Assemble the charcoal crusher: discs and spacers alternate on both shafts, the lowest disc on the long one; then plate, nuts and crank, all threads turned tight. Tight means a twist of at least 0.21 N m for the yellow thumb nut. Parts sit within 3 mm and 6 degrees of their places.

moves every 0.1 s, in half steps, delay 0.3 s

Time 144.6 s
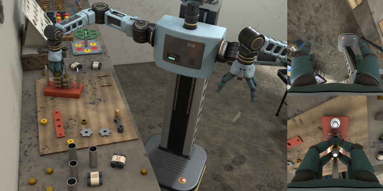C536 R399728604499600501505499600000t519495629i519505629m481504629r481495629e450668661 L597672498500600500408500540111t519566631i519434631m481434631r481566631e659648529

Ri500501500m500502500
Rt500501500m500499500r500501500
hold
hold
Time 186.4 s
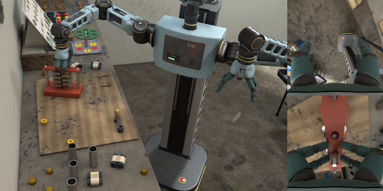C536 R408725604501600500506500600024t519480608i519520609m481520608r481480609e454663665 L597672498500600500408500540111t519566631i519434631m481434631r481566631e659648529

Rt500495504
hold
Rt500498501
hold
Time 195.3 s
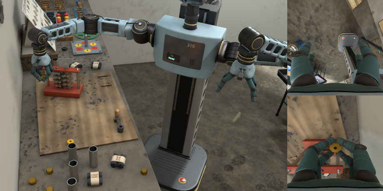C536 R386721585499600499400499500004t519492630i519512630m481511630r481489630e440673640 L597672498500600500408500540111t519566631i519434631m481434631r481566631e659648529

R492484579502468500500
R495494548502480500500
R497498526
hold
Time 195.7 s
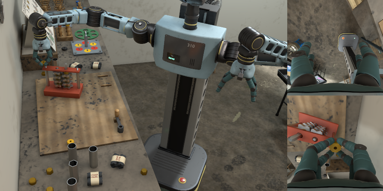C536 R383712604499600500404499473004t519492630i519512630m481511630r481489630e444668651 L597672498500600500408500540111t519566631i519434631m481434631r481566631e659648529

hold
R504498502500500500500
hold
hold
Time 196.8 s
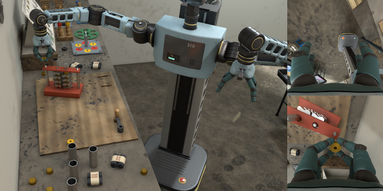C536 R382712611500600500406500465004t519492630i519512630m481511630r481489630e445667653 L597672498500600500408500540111t519566631i519434631m481434631r481566631e659648529

R504498500
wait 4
R504500498
R506500494
R507502490t499503499i501492497m501493497r501509497
R509502487
R509502487
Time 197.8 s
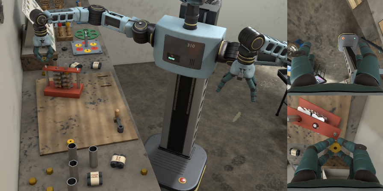C536 R382712610500600500406500465004t519492630i519512630m481511630r481489630e445667653 L597672498500600500408500540111t519566631i519434631m481434631r481566631e659648529

R509500487
R509500487
R507500488t500502499i501495498m501496498r501506497
R507502488i501495498m501496498r501506497
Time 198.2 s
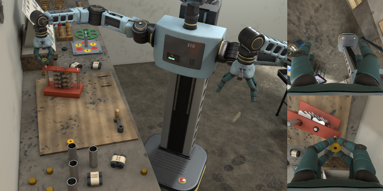C536 R383713608500600500406500465005t519491630i519512630m481511630r481489631e445667653 L597672498500600500408500540111t519566631i519434631m481434631r481566631e659648529

R507502488i501495498m501496498r501507497
R507502490i501495498m501495498r501507497
R506502494
R504504498i501494498m501495498r501507497
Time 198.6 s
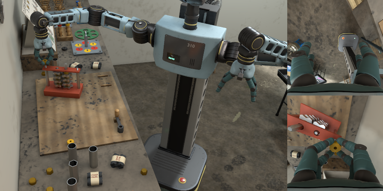C536 R384713606500600500406500465005t519491630i519512630m481511630r481489631e445667652 L597672498500600500408500540111t519566631i519434631m481434631r481566631e659648529

R504508500i501494498m501495498r501506497
R502510502i501494498m501495498r501506498
R502510502
R502510502i501494498m501495499r501507498
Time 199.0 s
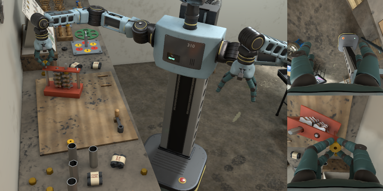C536 R385714604500600500406500465005t519491630i519512630m481512630r481489630e444668652 L597672498500600500408500540111t519566631i519434631m481434631r481566631e659648529

R502498502i501493497m501494498r501508497
Rt499503499i501492497m501494498r501508497
Ri501492497m501493497r501508497
Ri501493497m501493497r501508497
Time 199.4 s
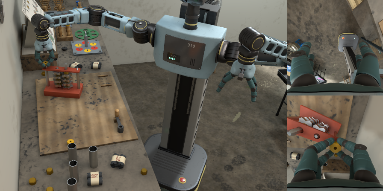C536 R385715604499600500406500465005t519491630i519512630m481511630r481489630e445667652 L597672498500600500408500540111t519566631i519434631m481434631r481566631e659648529

Ri501493497m501494497r501508497
Ri501493497m501494497r501508497
Ri501493498m501494498r501508497
R502500502i501493498m501494498r501508497
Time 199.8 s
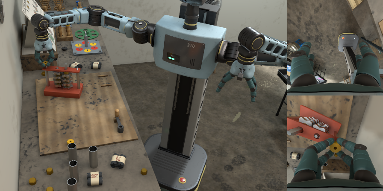C536 R385715604500600500406500465005t518491630i519512630m481511630r481489630e445668652 L597672498500600500408500540111t519566631i519434631m481434631r481566631e659648529

Ri501493497m501494498r501508497
R502502502i501493497m501493497r501508497
R502504500i501493497m501493497r501508497
Ri501493497m501493497r501508497
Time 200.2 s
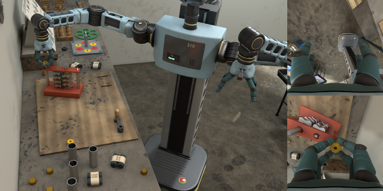C536 R385715605500600500406500465005t518491630i519512630m481511630r481489630e445667652 L597672498500600500408500540111t519566631i519434631m481434631r481566631e659648529

R502500500i501493497m501493497r501508497
Rt500502499i501495498m501496498r501506498
R504500502i501495498m501496498r501506498
Ri501495498m501496499r501506498
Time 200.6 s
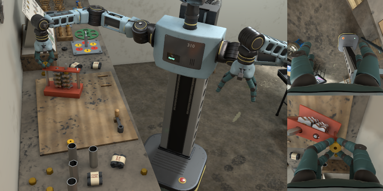C536 R385716605500600500406500465005t518491630i519512630m481511630r481489630e445668652 L597672498500600500408500540111t519566631i519434631m481434631r481566631e659648529

R502502502i501495498m501495499r501506498
R502502500
R502504500t500502500i501494498m501495498r501506498
hold
R504502500
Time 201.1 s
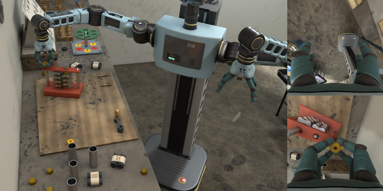C536 R385716605500600500406500465005t519491630i519512630m481512630r481489630e445667652 L597672498500600500408500540111t519566631i519434631m481434631r481566631e659648529

R504502500i501493497m501494497r501507497
Rt499503499i501492497m501492497r501508497
Ri501491497m501491497r501509497
Ri501492497m501491497r501509497
Ri501492497m501492497r501508497
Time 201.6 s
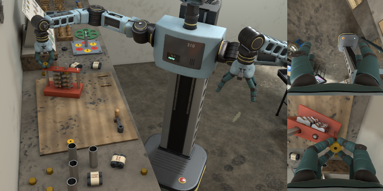C536 R385717605500600500406500465005t519491631i519512630m481512630r481490630e445667652 L597672498500600500408500540111t519566631i519434631m481434631r481566631e659648529

R502502500i501492497m501492497r501508497
Ri501492497m501492497r501508497
Ri501492497m501492497r501508497
Rt500503499i501492497m501492497r501508497
R502500500i501492497m501492497r501508497
R502498502i501492497m501492497r501508497
Ri501492497m501491496r501508496
Ri501492497m501492496r501509496
R504500500t500502499i501494498m501494497r501506497
R504502500t500501499i501495498m501495498r501506498
R502502500i501494498m501494498r501506498
R504502502t499502499i501493497m501493497r501507497
Rt499503499i501492497m501492497r501508497
R504504502i501492497m501492497r501509497
R502502502i501492497m501491497r501508497
Ri501492497m501492497r501508497
